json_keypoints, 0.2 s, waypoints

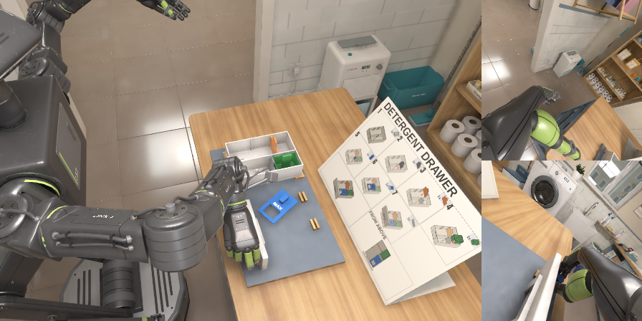R 460 -285 51, -1 -22 -97, 0 -97 22, 10, tips 15 34 124, 24 57 126, 7 60 125, -9 40 60, -21 40 54. L 430 431 308, 61 -59 -52, -43 -80 40, 96, tips 15 12 123, 21 -106 124, 4 -106 125, -13 -107 122, -28 -104 102. Base. Camera 348 -645 892, 16 61 -78, 97 -25 0
{"right": {"points": [461.5, -258.3, 167.7, 460.1, -270.4, 47.4, 460.2, -299.7, 54.1], "thumb": [15.5, 33.6, 124.1], "index": [24.2, 57.3, 125.6], "middle": [6.6, 59.9, 125.0], "ring": [-9.4, 39.9, 60.3], "little": [-20.7, 39.7, 54.5]}, "left": {"points": [356.3, 502.1, 370.1, 404.9, 384.3, 331.2, 455.3, 477.6, 284.3], "thumb": [15.1, 12.0, 123.1], "index": [21.1, -105.7, 124.2], "middle": [4.0, -106.2, 125.3], "ring": [-12.5, -106.9, 121.6], "little": [-28.1, -104.4, 102.2]}, "base": [0.0, 0.0, 0.000]}

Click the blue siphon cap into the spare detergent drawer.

{"right": {"points": [462.1, -257.8, 185.6, 460.8, -274.7, 66.4, 460.9, -294.2, 70.8], "thumb": [16.8, 45.2, 120.4], "index": [22.1, 50.4, 123.1], "middle": [6.3, 54.1, 122.6], "ring": [-9.9, 40.4, 57.6], "little": [-20.7, 40.2, 52.6]}, "left": {"points": [356.1, 502.0, 370.1, 404.8, 384.1, 331.1, 455.3, 477.5, 284.4]}, "base": [0.0, -0.1, 0.000]}
